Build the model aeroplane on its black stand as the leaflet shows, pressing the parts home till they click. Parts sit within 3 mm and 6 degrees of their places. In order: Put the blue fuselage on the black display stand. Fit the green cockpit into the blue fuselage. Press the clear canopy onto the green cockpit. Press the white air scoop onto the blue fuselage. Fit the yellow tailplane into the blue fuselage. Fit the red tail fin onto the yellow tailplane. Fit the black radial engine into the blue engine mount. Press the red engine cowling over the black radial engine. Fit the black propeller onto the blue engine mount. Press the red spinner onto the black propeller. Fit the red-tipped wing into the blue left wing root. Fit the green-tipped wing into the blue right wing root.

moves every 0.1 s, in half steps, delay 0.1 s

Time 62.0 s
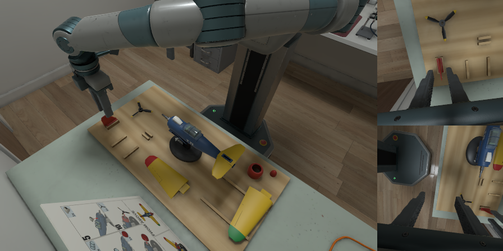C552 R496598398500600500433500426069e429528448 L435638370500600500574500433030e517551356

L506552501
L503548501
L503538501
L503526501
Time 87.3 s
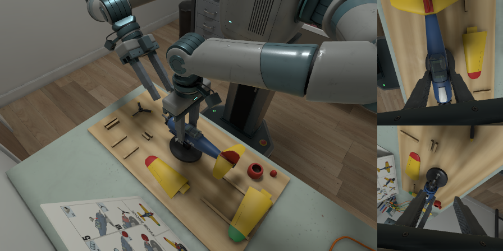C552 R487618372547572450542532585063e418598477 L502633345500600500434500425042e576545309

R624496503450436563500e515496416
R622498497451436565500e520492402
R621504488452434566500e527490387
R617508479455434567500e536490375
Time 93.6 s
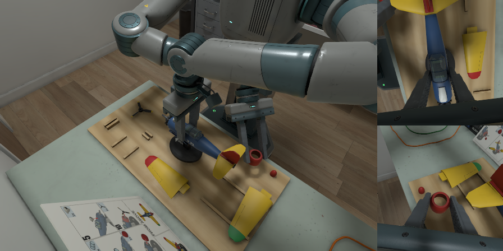C552 R553641330518570431403501475044e461584401 L502632345500600500434500425042e576545309

R429454610519544445500e403544593
R421476606526556433500e398570611
R418488601530560426500e402582628
R417496596533562426500e411586636
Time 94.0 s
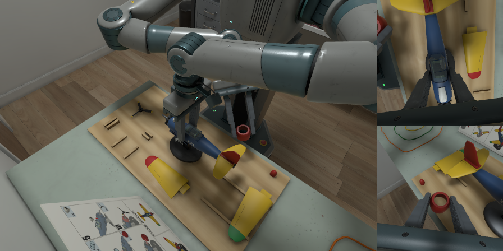C552 R544633346522571434403526495044e447588413 L502632345500600500434500425042e576545309

R417496592535564425500e419580643 L503498501
R414494584537564428500e427568645
R411492576537564428500e434552648
R406488565540564429500e438536647
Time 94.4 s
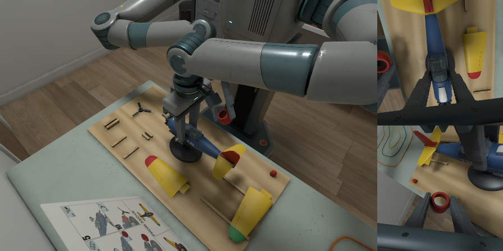C552 R531632360530573438425558532044e434600434 L502633345500600500434500425042e576545309

R403486556541564431500e444522646
R399480546544564431500e451508639
R394476535545564433500e458496630
R389472524546564435500e463486617
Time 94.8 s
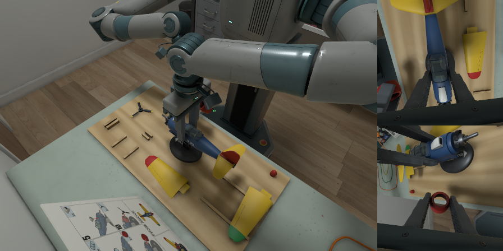C552 R516630370537573443467568565044e425605456 L502633345500600500434500425042e576545309

R386468514546564435500e469480603
R382464505547564436500e474474588
R381464501550562437500
R381464496553562438500
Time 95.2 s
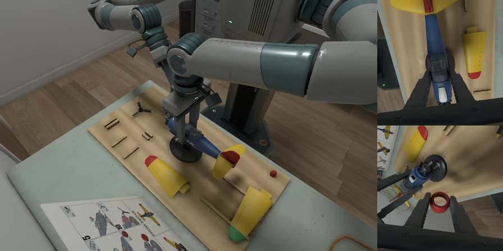C552 R498626373544573447515552584044e420602473 L502633345500600500434500425042e577545309

R388470492552560440500
R412490481547556448500
R443512470539546458500
R478528466528530473500
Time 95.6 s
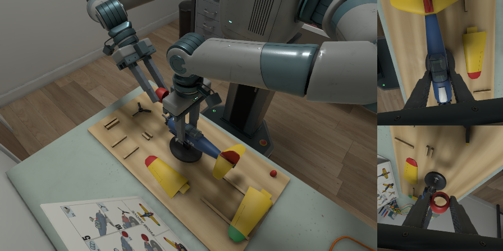C552 R480622371551571452554517582044e418598480 L502633345500600500434500425042e577545309

R504532469
R513524480
hold
R505504497500502500500
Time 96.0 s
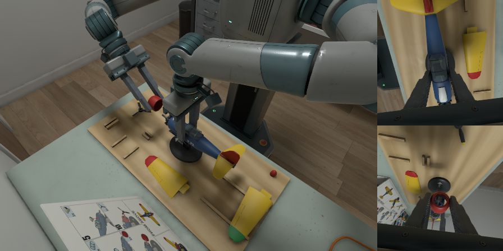C552 R478626367554571454565500576044e419601477 L502633345500600500434500425042e577545309

hold
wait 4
R504498500
hold
hold
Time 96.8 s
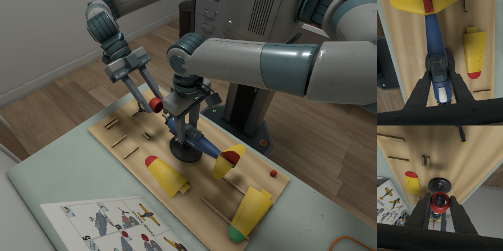C552 R478627366553571453566500575044e419601476 L502633345500600500434500425042e577545309

hold
hold
R506504498
R509510496
R515522490
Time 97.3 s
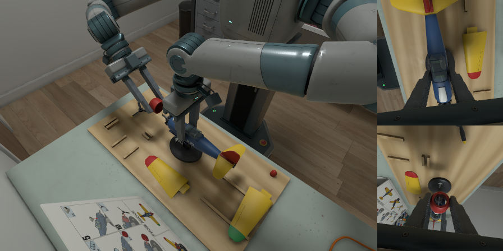C552 R479627366553571453566500575044e419601476 L502633345500600500434500425042e577545309

R519532485499498498500
R525534479
R528532477
R530520476
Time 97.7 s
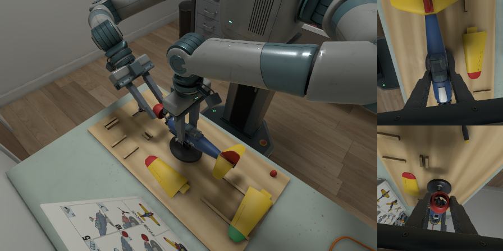C552 R481632363554570454565500576044e420604474 L502633345500600500434500425042e577545309

R530512476
R526504478
R524500482
R519498485
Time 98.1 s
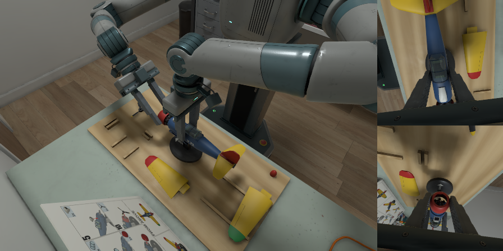C552 R486634360554570454565500576044e422606470 L502633345500600500434500425042e577545309

R515498490
R510498493
R508498495
R508498495
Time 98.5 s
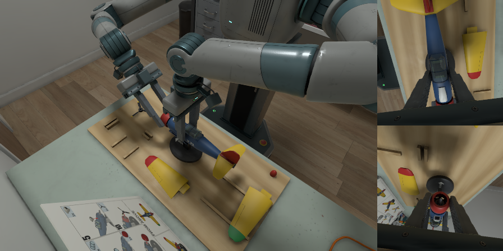C552 R487635358554570453565500576044e423607467 L502633345500600500434500425042e577545309

R508498495
R509498496
R509498496
R509498496
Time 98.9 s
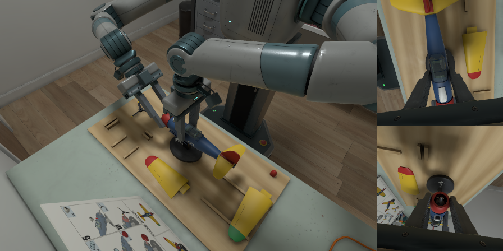C552 R488634357554570453565500576044e423607466 L502633345500600500434500425042e577545309

hold
hold
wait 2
R503500498
R507500496
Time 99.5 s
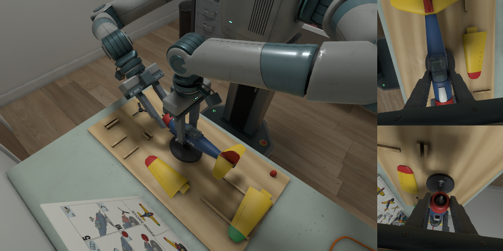C552 R489634357554570453565500576044e423607465 L502633345500600500434500425042e576545309

R512500492 L499502503
R515500490 L496506505
R519500485 L492506510
R524500482 L489506512
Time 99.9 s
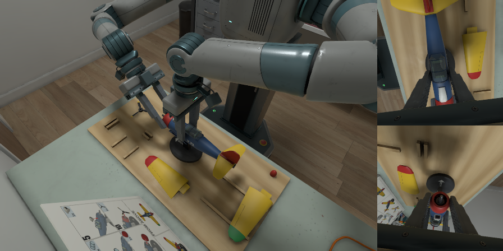C552 R489634356554570454566500575044e423607465 L502633345500600499434500425042e576545309

hold
R522500483
R517500489 L494504509
R510500493 L496502505
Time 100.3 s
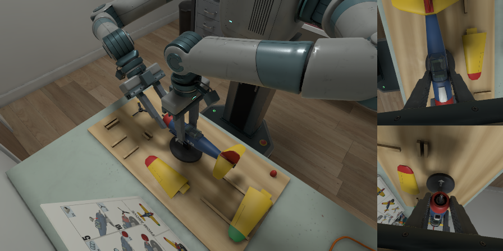C552 R489634356553571454566500575044e423606464 L502633345502600498434500425042e575545309

R504500500 L499500503
R499500503 L501498502
R498500504 L503498501
hold
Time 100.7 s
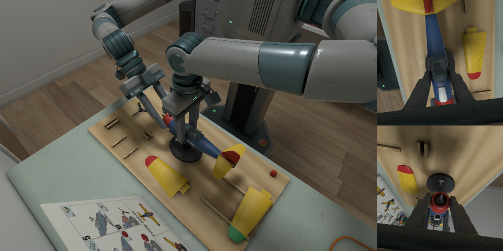C552 R489634356554571454566500575044e423607464 L502633345501600499434500425042e576545309

hold
hold
R501500502
R504500500500498500516
hold
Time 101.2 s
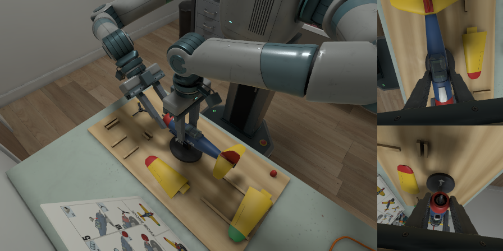C552 R489634356554570453566500575044e423607465 L502633345500600500434500425042e576545309

hold
hold
hold
R498494504
R493488507
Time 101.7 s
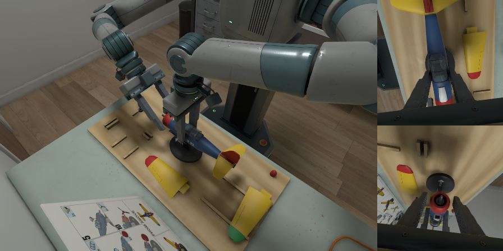C552 R490634356554570454565500576060e423607464 L502633345500600500434500425042e576545309

R482478516
R472470527498500501500
R461468539494494506500
R452474548487486513472
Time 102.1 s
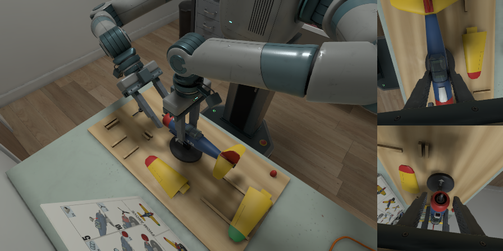C552 R487632358554570454565500576060e422606467 L502633345500600500434500425042e577545309

R450486551474470526500
R454498551461456539500
R461508547452446550500
R464514544448442555500
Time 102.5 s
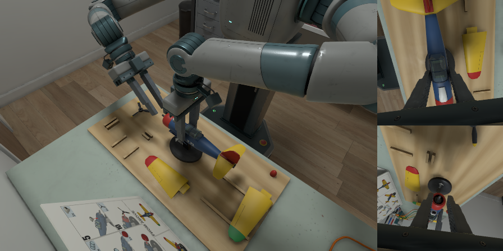C552 R480629365552571452555515582032e420603476 L502633345500600500434500425042e577545309

R469516541447438558500
R471518540450438559500e496496560
R472518537451438560500
R472520537452438562500
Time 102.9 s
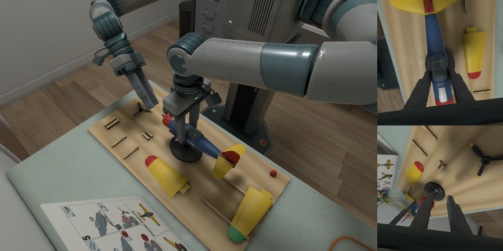C552 R474632372547571448518550585032e419603486 L502633345500600500434500425042e577545309

R473520539452436562500
R473520539453436564500
R472518537456436564500
R472518537457436566500
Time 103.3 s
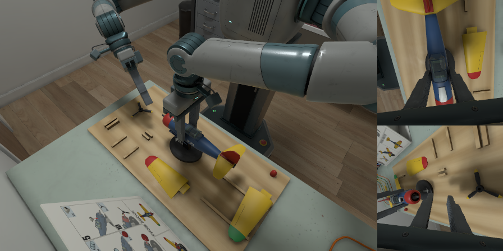C552 R469635377541572444472568567032e419602495 L502633345500600500434500425042e577545309

R472518537457436566500
R473518539460438567500
R473520539460438567500
R472518537462438567500e504480557
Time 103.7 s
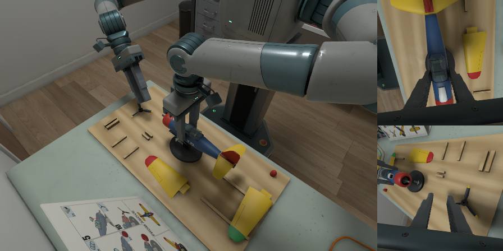C552 R465638383535572440430563535032e419601505 L502633345500600500434500425042e577545309

R472518537464436569500
R472518537465438570500
R473516536468440568500
R477516534472446563500
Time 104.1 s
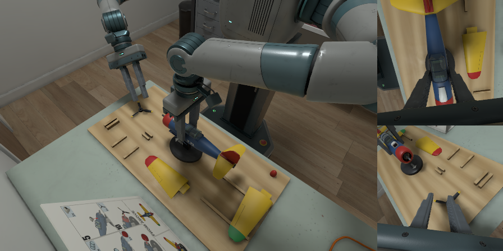C552 R460641389530572437407536497032e420598514 L502633345500600500434500425042e577546309

R482512528478456550500
R489508519483468537500
hold
hold
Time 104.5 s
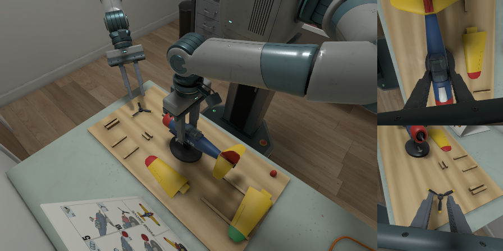C552 R456644393525571434405505469032e422596521 L502633345500600500434500425042e577546309

hold
R501498502
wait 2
R504504495
R506512487
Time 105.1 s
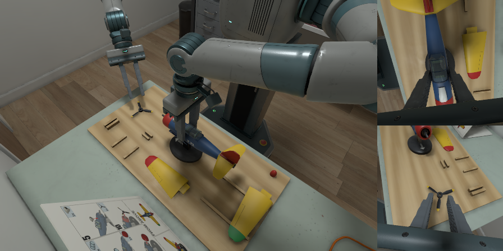C552 R456644394524571434406500466032e422596522 L502633345500600500434500425042e577546309

R511524476
R514532467
R517536463499500503500
R516536466
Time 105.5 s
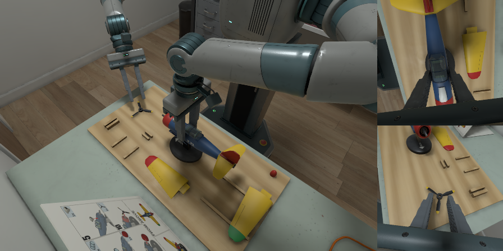C552 R457647391525571434406501466032e422598519 L502633345500600500434500425042e577546309

R513528472
R510520482500500500500
R507510488
hold
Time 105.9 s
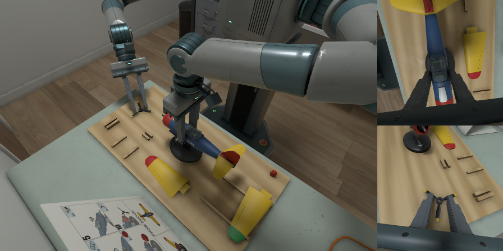C552 R459652387524571434406500466032e422603514 L502633345500600500434500425042e577546309

hold
hold
R502498499500500500468
hold
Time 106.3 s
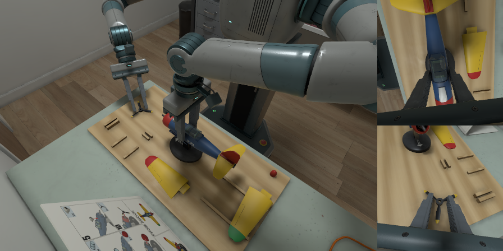C552 R459653386524571434406500466032e422604513 L502633345500600500434500425042e577546309

hold
hold
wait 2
R503492501
R503484501
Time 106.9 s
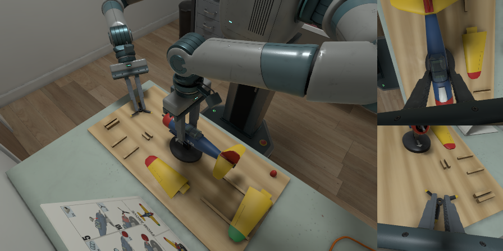C552 R459652386524571434406500466015e422604513 L502633345500600500434500425042e577546309

R506466498504506495500
R508450495507512486500e489480486
R514446489514528467500
R518452484522542450500
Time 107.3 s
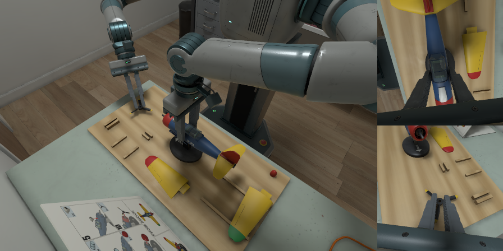C552 R459648385525571434405505469015e421603512 L502633345500600500434500425042e577546309

R525460479529554438500
R525466477533560433500
R527470475535562432500
R527472475536564431500
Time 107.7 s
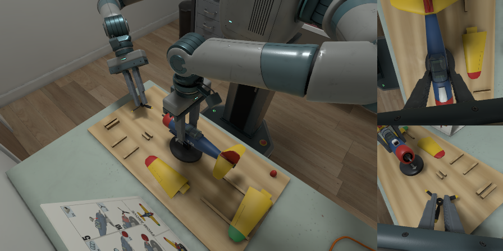C552 R462642382530572437407537499015e420602507 L502633345500600500434500425042e577545309

R527474475538564433500
R525476477539564435500e497506452
R525476477541564435500e496504450
R525476477541564435500e497502452
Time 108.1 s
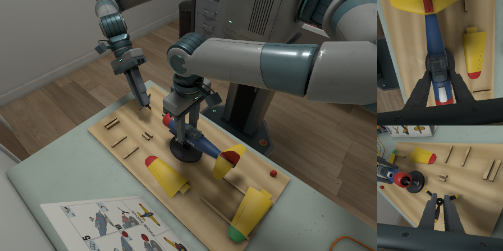C552 R466638378535572441432563537015e420604500 L502633345500600500434500425042e577545309

R528474477543564434500
R528474477544564436500
R528474477545564437500
R525474477546564439500
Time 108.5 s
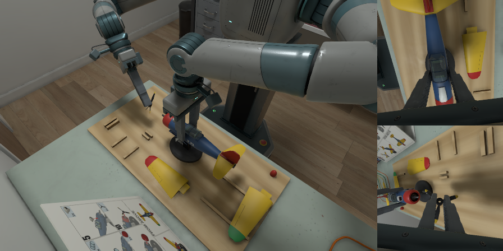C552 R470635375541572445474568569015e419604493 L502633345500600500434500425042e577545309

R525476477549564440500
R525476477549564440500
R525476477552562440500
R525474477551562443500
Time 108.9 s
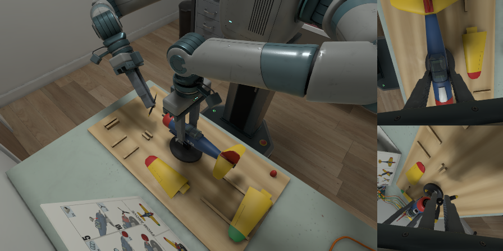C552 R473631371546572448521548585015e420605486 L502633345500600500434500425042e577545309

R525476477551560446500
R525478479547556451500
R521482484539544461500
R514486489529532472500
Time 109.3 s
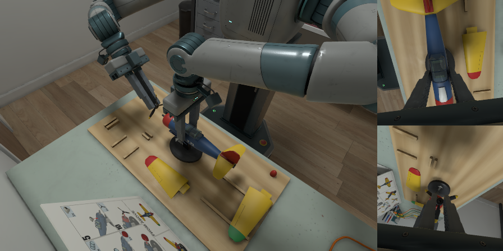C552 R477628367551571452556514581015e420604479 L502633345500600500434500425042e577545309

hold
hold
R504496500502504496500
hold
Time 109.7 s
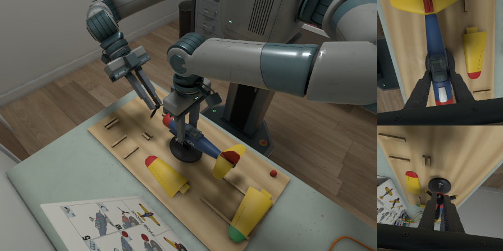C552 R478627366553571454565501576015e420604476 L502633345500600500434500425042e577545309

R503498501
hold
hold
R503504501
R504510500498500504500
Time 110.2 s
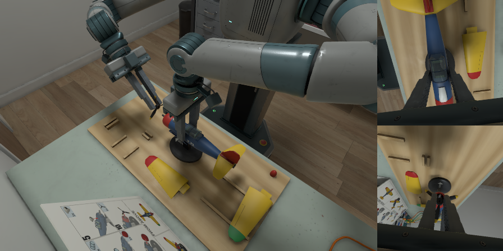C552 R478627366553570453566500575015e420604476 L502633345500600500434500425042e577545309

R506522498496498505500
R508530497493498507500
R510532493493498507500
R511528491
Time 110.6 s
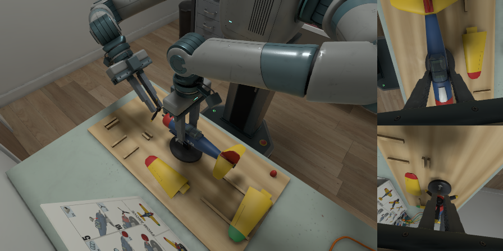C552 R479630366552571452565503576015e420605476 L502633345500600500434500425042e577545309

R512518492
R510510493497500502500
R508502495498500501500
R507498496
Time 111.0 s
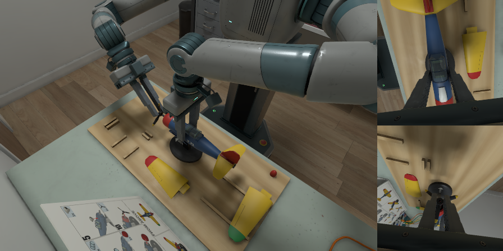C552 R480633365551571451565506576015e421608476 L502633345500600500434500425042e577545309

R507498496
R507498496
R509498496
R509498496
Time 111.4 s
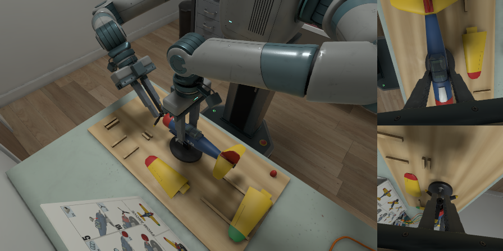C552 R481633364551571451565506576015e422608475 L502633345500600500434500425042e577545309

R508498497
hold
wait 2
R508498497e499494491
R512498492
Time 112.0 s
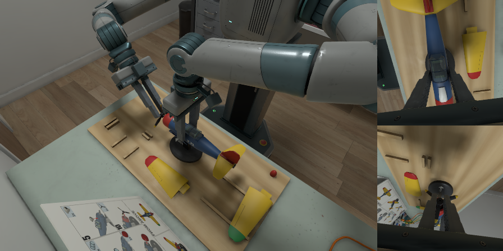C552 R481633363551570450565506576015e422608475 L502633345500600500434500425042e577545309

R517498489
R518500488
R517500489
R513500491
